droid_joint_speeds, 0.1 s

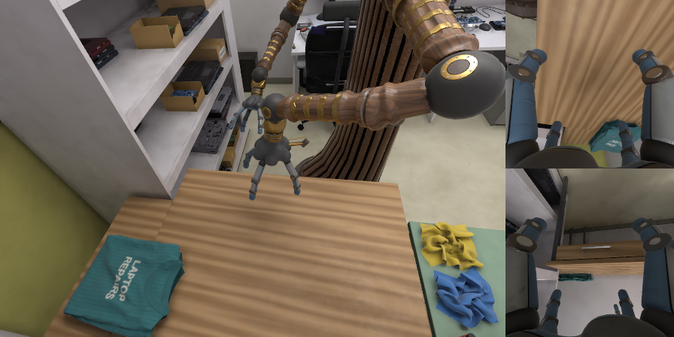R joints 71 44 -132 105 38 -30 -53, 499 3 840, 30 64 -71, -43 75 50, 195, tips 0 -110 179, 110 0 179, 0 110 179, -110 0 179. L joints 91 82 -125 128 52 -67 8, 438 459 987, 12 7 -99, -76 64 -5, 195, tips 0 110 179, 110 0 178, 0 -110 178, -109 0 179. Torso joints 543. Base. Camera 462 1049 1699, 4 -67 -74, -99 7 -11

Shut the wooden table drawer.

done
